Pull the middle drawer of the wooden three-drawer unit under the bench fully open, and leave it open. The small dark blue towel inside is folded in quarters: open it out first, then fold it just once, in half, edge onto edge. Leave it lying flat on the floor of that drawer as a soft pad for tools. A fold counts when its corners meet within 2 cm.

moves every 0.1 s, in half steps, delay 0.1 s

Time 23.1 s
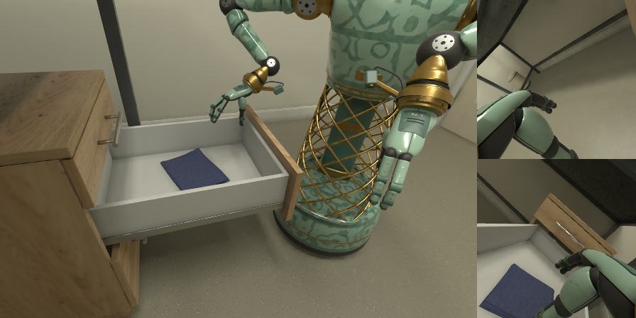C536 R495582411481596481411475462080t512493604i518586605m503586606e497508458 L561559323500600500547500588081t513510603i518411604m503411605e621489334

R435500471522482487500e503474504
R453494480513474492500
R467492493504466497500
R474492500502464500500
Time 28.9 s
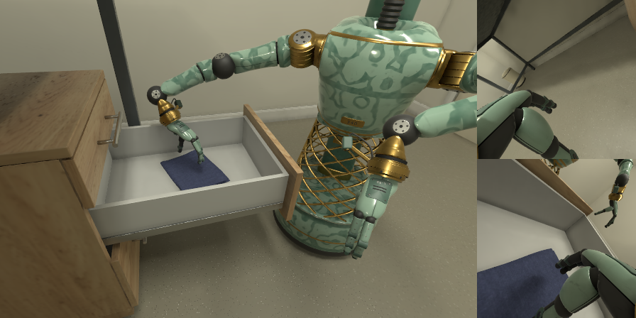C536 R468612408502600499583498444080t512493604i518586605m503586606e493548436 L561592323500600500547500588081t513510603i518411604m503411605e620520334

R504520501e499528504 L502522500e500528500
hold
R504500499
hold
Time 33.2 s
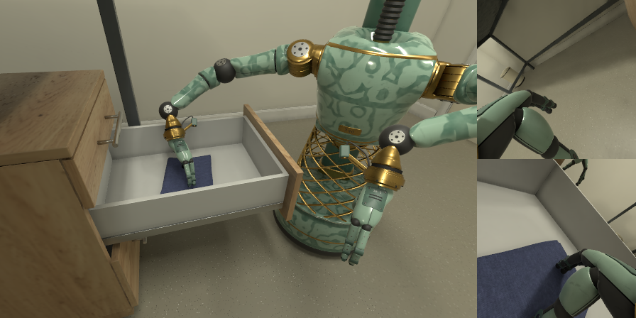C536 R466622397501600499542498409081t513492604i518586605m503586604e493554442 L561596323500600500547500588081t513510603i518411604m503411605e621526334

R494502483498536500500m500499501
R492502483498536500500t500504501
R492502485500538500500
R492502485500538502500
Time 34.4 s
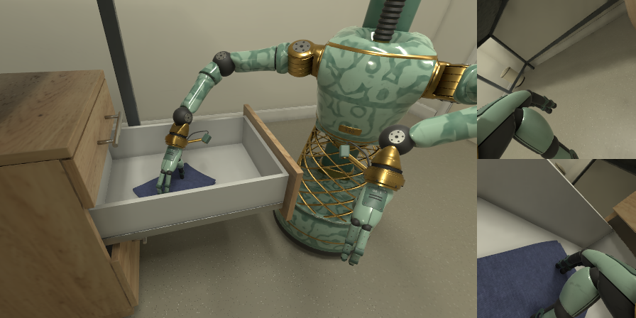C536 R458622383500600498461498408077t513496604i518586605m504585605e493549444 L561596323500600500547500588081t513510603i518411604m503411605e621526334

R483502466500536502500i500499500
R481502464500538502500t501501500m499501500
R479502465500538500500
R479502465500536500500
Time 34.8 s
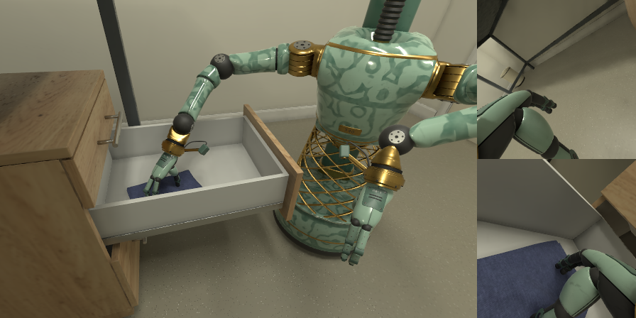C536 R454622376499600499437498423076t513497604i518585605m503585605e492549436 L561596323500600500547500588081t513510603i518411604m503411605e621526334

R483502468500532502500
R486502474500528502500
R492502483500518502500i499500500m500502500
hold
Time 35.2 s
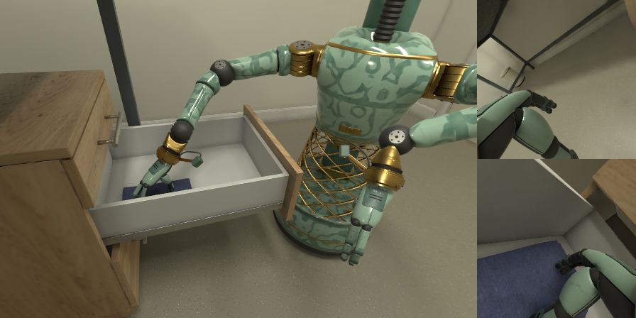C536 R450622369499600499421498438076t513497604i518585605m503585605e492551428 L561596323500600500547500588081t513510603i518411604m503411605e621526334

R500502500500502500500
Rm501501501
Ri501500500
hold
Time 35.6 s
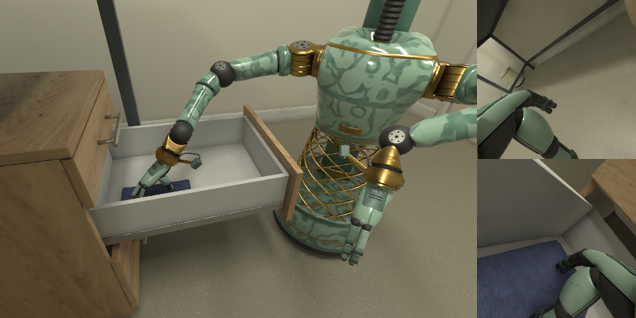C536 R450622369499600499420498440077t513497604i517586605m503586605e493552426 L561596323500600500547500588081t513510603i518411604m503411605e621526334

hold
R502494500t500502501i500499500m500501500
R504472501500498500500t500513502i500490501m500492500
R506450501500494500500t499514500i500487500m500490499
R512454500500482502500i500489500m500490500
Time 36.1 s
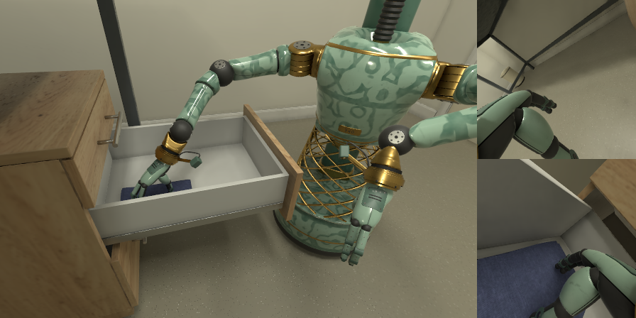C536 R450620369499600499421498439072t513500605i518583606m504585606e492550427 L561596323500600500547500588081t513510603i518411604m503411605e621526334

R518470499500468502500t499507499i500490499m500489499
R520480501500462502500t500506500i500489500m500488500
R522484501500462502500t500506500i500489500m500488500
R522484499500464502500i500495500m500490500
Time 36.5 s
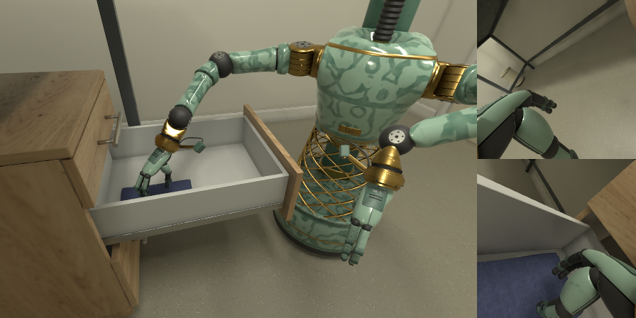C536 R453612369497600499435498424044t512512604i518567605m504570605e491546433 L561596323500600500547500588081t513510603i518411604m503411605e621526334

R522484499500462502500t500503500i500496500m500495500
R522482499500462500500t500505499i500495499m500498499
R522482499500462502500t502523494i499483496m500493498
R522484499500462502500t500505499i500496499m500498499
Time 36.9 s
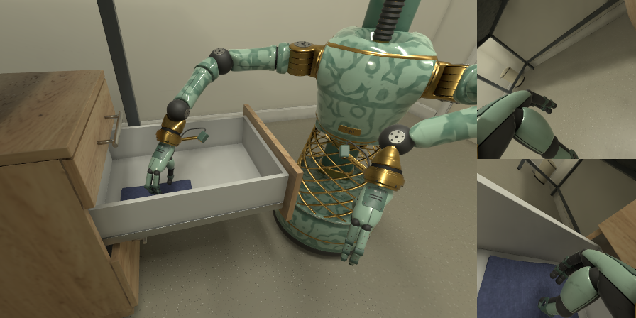C536 R457609368497600498459497409031t513518604i518560605m504561605e491545436 L561596323500600500547500588081t513510603i518411604m503411605e621526334

R522484501500462502500t500495501i500505501m500500501
R522484499500462502500
R520484499502462502500
R520484499502462502500
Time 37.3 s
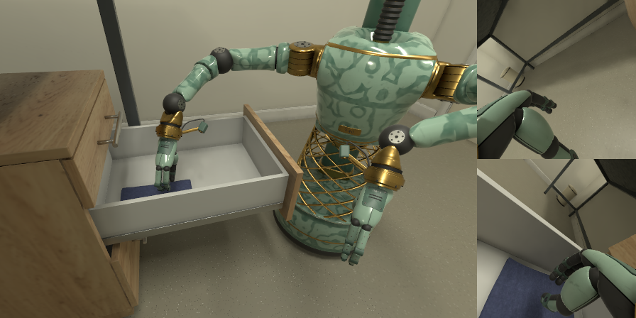C536 R461605368496600497487497401026t513521604i518558605m504560605e491545437 L561596323500600500547500588081t513510603i518411604m503411605e621526334

R522482499500462502500
R522484501500462502500
R520484499500462502500
R518486497500462502500
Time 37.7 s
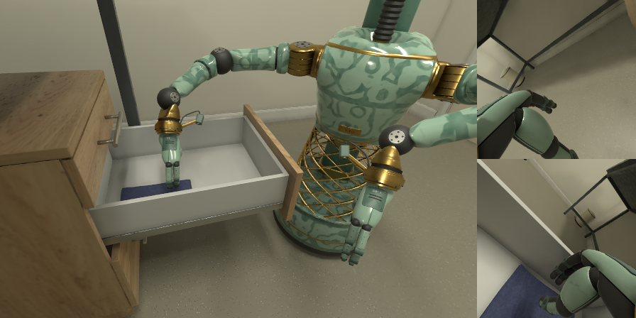C536 R466602368496600497516498401029t513518604i518560605m504560605e491545435 L561596323500600500547500588081t513510603i518411604m503411605e621526334

R514488496500464502500e502512471
R512490496498464502500
R512494496498462502500
R511492494498464502500
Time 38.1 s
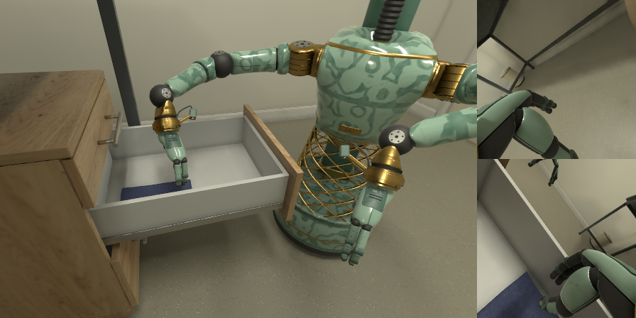C536 R469599367495600495543498410029t513518604i518560605m504560605e491546430 L561596323500600500547500588081t513510603i518411604m503411605e621526334

R509492495498466502500
R510492497500468502500
R510494497500472502500
R508496497500478502500
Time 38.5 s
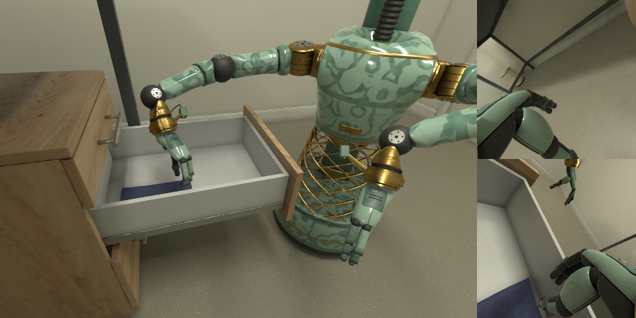C536 R470598365496600493566498425029t513518604i518560605m504560605e492547422 L561596323500600500547500588081t513510603i518411604m503411605e621526334

R506496499500484502500
R506496501500490500500
R504498501
hold
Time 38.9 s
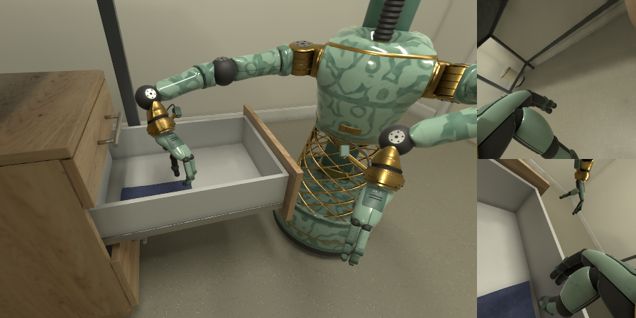C536 R471597365496600492575498434029t513518604i518560605m504560605e494546415 L561596323500600500547500588081t513510603i518411604m503411605e621526334

hold
hold
R504508501e500512500 L502508502e498512500
R504522501e500528500 L502524500e498528500
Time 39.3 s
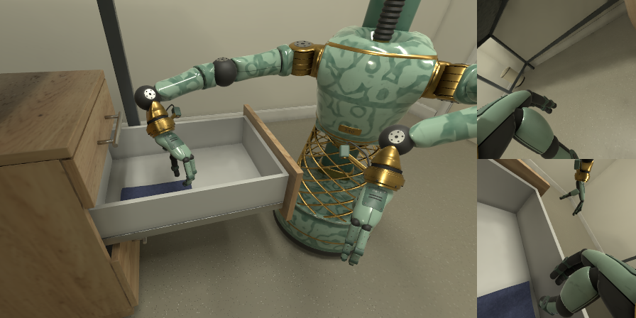C536 R471597365496600492576498435029t513518604i518560605m504560605e494547415 L561596323500600500547500588081t513510603i518411604m503411605e621526334

R502538502e502542498 L502540500e498542500
R504548501e501550496 L500550500e496550499
R504554501e503554495 L500554502e496554499
R503554504e503552493 L502554502e496554499
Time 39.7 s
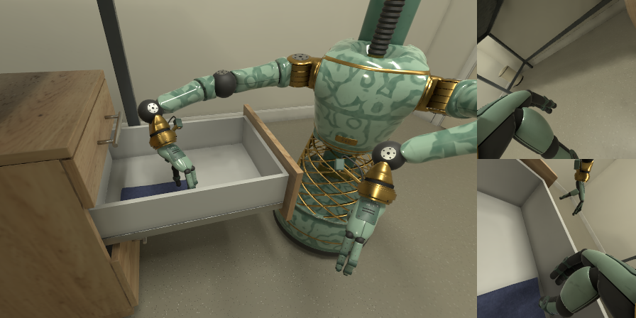C536 R471607365496600492575498434029t513518604i518560605m504560605e494555415 L561606323500600500547500588081t513510603i518411604m503411605e621534334

R502546502e503548495 L502548502e498550498
R504536501e500544498 L502538500e498542500
R504524501e498534502 L502524500e500532500
hold
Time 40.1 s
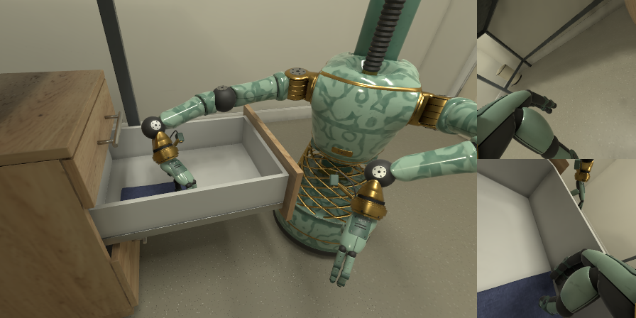C536 R471617365496600492575498434029t513518604i518560605m504560605e494565415 L561616323500600500547500588081t513510603i518411604m503411605e621545334

hold
hold
hold
hold
R504512501t500501500i500499500 L500502502
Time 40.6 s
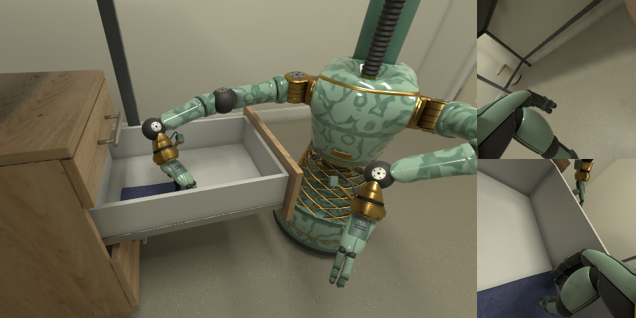C536 R471617365496600492575498434029t513518604i518560605m504560605e494567415 L561616323500600500547500588081t513510603i518411604m503411605e621546334

R504524499500500502500t501511498i500494499m500496499
R504522499t500503500i500497500m500497500
R504516501t501513497i500492498m500495499 L502500500
R504508501t499498500i500501500m500501500
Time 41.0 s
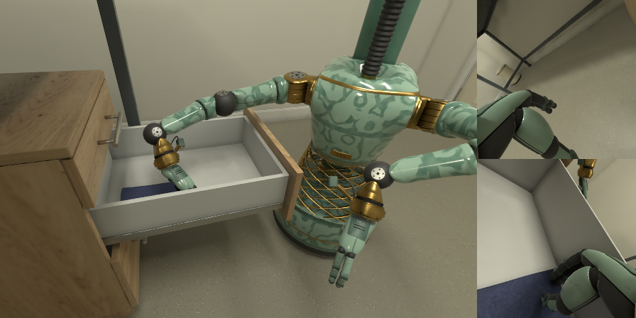C536 R471621364496600493575498434022t513523604i518557605m504558605e495569414 L561617323500600500547500588081t513510603i518411604m503411605e621546334

Rt500505499i500497499m500498499
Rt501508498i500494499m500497499
Rt501508498i500495499
Rt500505499i500497500m500498500
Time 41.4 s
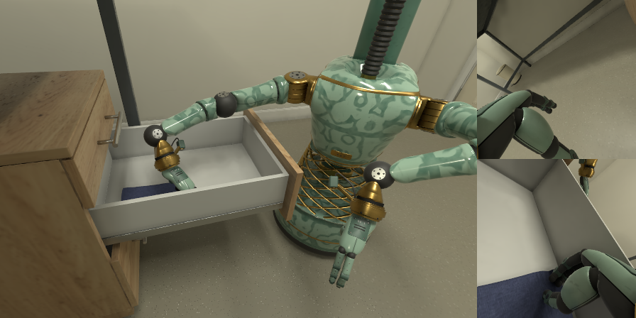C536 R471622364496600492575498434012t513529603i518552604m504555604e495569413 L561617323500600500547500588081t513510603i518411604m503411605e621546334

Rt500499501i500500501
Rt499496502i500501501m500500501
R503502504t500498502m500499501
R503504504t500499500i500500501
Rt500501500i500499500m500498500
Rm500498500
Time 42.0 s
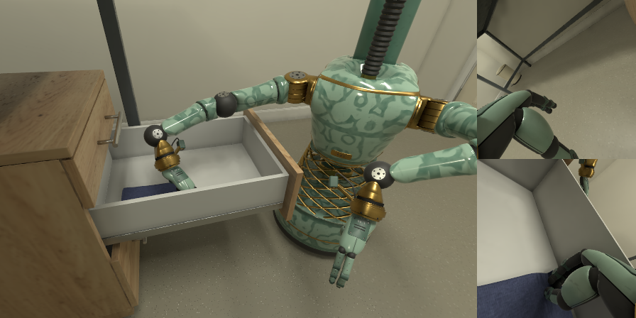C536 R471622364496600492575498434006t513532603i517549604m504552604e495569413 L561617323500600500547500588081t513510603i518411604m503411605e621546334

Ri500499500
hold
Rt500501500m500499500
R502506502i500499500
Rm500499500
R503504504t500501500i500499500
hold
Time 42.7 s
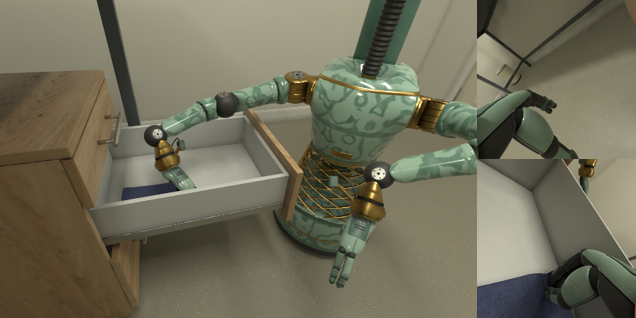C536 R471622364496600492575498434005t513532603i517548604m504550604e495569413 L561617323500600500547500588081t513510603i518411604m503411605e621546334

Rt500502500i500499500m500499500
hold
Ri500499500
Rm500499500
Rt500502499i500498500
R502498502500500500500m500499500
R502488502
R503474504m500499500
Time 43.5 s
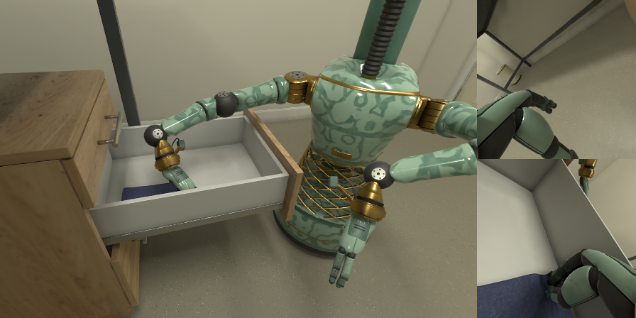C536 R471622364496600492575498434001t513534603i517547604m504549604e495569413 L561617323500600500547500588081t513510603i518411604m503411605e621546334

R503460504
R502454502
R504466501t500498502i500498501m500497501
hold
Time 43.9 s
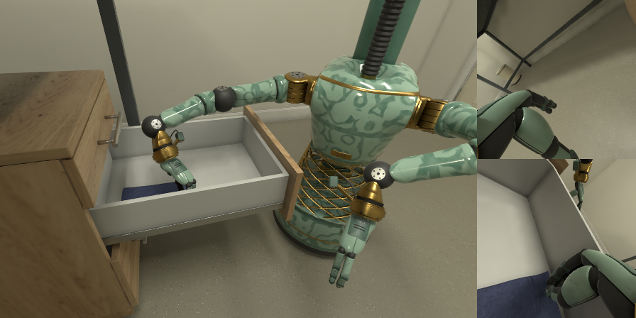C536 R471614364496600492575498434000t513535602i517546604m504548604e494565416 L561617323500600500547500588081t513510603i518411604m503411605e621546334

Rt500500502i500497501m500496501
Rt500502501i500497500m500496500
Rt500491500i500509500m500509500
Rt500485500i500512500m500515500
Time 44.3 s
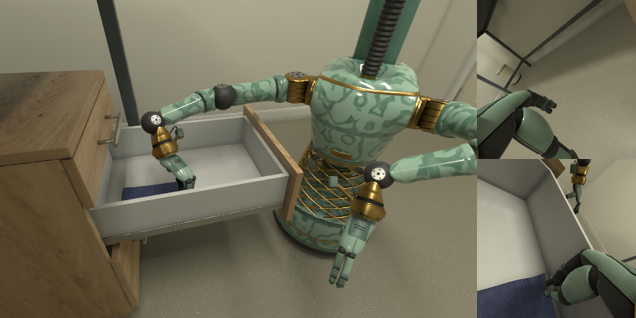C536 R471613364496600492575498434000t513533605i517544606m504544606e493565416 L561617323500600500547500588081t513510603i518411604m503411605e621546334

Ri500515500m500515500
hold
hold
hold
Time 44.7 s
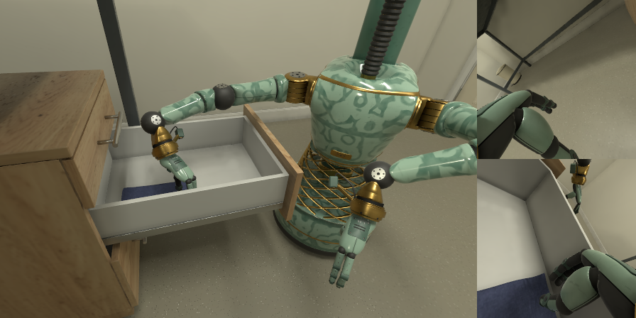C536 R471613364496600492575498434026t513520605i517558606m504559605e493565416 L561617323500600500547500588081t513510603i518411604m503411605e621546334

hold
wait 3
R502504502
R502516502
R502526502
